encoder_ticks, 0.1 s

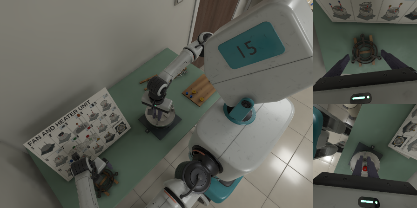R joints 100 -2 -93 92 -80 86 -17, 354 91 993, 0 0 -100, 94 35 0, 17. L joints 107 90 -123 107 -95 75 28, 352 480 871, 0 0 -100, 17 -99 0, 125. Torso joints 391. Camera 59 388 1809, 37 -37 -85, -71 -71 0
3189,2023,984,3096,1141,3025,1859,17,3262,3068,652,3267,970,2898,2365,125,391

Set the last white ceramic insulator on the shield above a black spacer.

3181,2022,976,3098,1132,3017,1860,0,3262,3068,652,3267,970,2898,2365,125,391
